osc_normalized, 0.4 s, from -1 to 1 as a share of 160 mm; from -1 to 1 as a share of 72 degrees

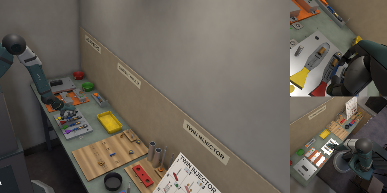R 70 -446 45, -1 -1 -100, 0 -100 1, 17, tips 17 24 107, 18 68 108, 7 44 65. Base. Camera -1091 -80 1069, 63 -53 -57, -58 -81 12

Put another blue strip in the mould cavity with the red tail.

[-0.001, -0.007, -0.081, 0.000, 0.000, 0.000, 0.96, 0.000, 0.000, 0.000, 0.000, 0.000, 0.000, 0.000, 0.000, 0.000, 0.000, 0.000, 0.000]
